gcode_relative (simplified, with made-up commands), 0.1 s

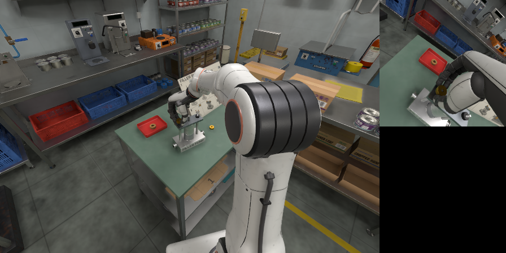R 669 48 195, 0 0 -100, 87 50 0, 26, tips 22 42 177, 33 88 178, 9 90 178, -14 57 94, -31 55 84. Base. Head -13 42. Camera 23 138 743, 72 -16 -67, -22 -98 0

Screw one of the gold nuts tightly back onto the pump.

G91 G1 X-0.2 Y0.6 Z-0.2 A-0.1 B0.1 C0.5 S23.2
M100 (thumb) 0.4 1.8 -0.7
M100 (middle) 0.0 -3.1 -0.1
